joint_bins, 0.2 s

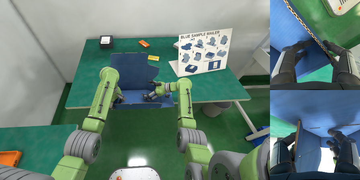R joints 12 3 41 49 84 -100 -145, 606 -107 33, 32 75 -58, -93 36 -5, 70, tips 18 -43 147, 18 43 147, -18 43 146, -18 -44 147. L joints -13 -9 73 38 45 -129 18, 515 98 37, 0 1 -100, -76 65 1, 28, tips 19 28 146, 18 -16 143, -18 -32 146, -18 26 145. Torso joints 678. Base. Camera 102 -4 717, 60 -3 -80, -5 -100 0

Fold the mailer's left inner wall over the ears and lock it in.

128 128 128 128 128 128 128 146 128 128 128 128 128 128 128 128 128 128 128 128 128 129 125 128 126 132 126 31 128 129 129 128 125 130 128 122 129 128 131 130 128 128 128 128
